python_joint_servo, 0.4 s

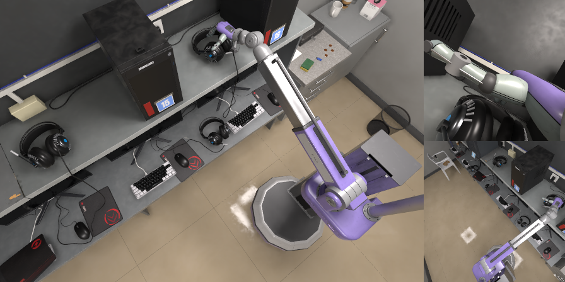R joints 91 112 310 31 -42 -17, 122 -928 680, 33 -53 -78, 10 -80 59, 42, tips 122 7 38, 22 67 123, 4 60 123, -13 63 120, -27 74 107. Torso joints 709. Camera 665 -177 1603, -22 -31 -92, -81 59 0
arm.servo_j([1.596, 1.947, 0.310, 0.540, -0.742, -0.304])
arm.gripper.move(0.042)
arm.move_thumb(0.122, 0.007, 0.038)
arm.move_index(0.022, 0.067, 0.123)
arm.move_middle(0.004, 0.060, 0.123)
arm.move_ring(-0.013, 0.063, 0.120)
arm.move_little(-0.027, 0.074, 0.107)
torso.move(0.709)

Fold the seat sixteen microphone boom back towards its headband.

arm.servo_j([1.600, 1.926, 0.303, 0.512, -0.821, -0.286])
arm.gripper.move(0.043)
arm.move_thumb(0.122, 0.006, 0.038)
arm.move_little(-0.026, 0.074, 0.107)
